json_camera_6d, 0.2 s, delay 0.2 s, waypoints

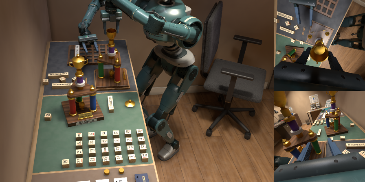R -268 -237 2007, 33 77 -55, -93 19 -30, 54. L -142 -332 1871, -4 80 60, 96 -13 24, 58. Base. Camera 1202, 4 -80 -60
{"right": {"position": [-0.268, -0.237, 2.007], "rotation": [0.126, -0.613, -0.780, -0.934, 0.191, -0.301], "gripper": 0.054}, "left": {"position": [-0.142, -0.332, 1.871], "rotation": [-0.264, -0.590, 0.763, 0.964, -0.127, 0.236], "gripper": 0.058}, "base": [0.000, 0.000, 0.000]}

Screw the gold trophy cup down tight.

{"right": {"position": [-0.268, -0.238, 2.007], "rotation": [0.129, -0.609, -0.782, -0.936, 0.186, -0.299], "gripper": 0.054}, "left": {"position": [-0.142, -0.332, 1.871], "rotation": [-0.270, -0.590, 0.761, 0.962, -0.131, 0.239], "gripper": 0.067}, "base": [0.000, 0.000, 0.000]}
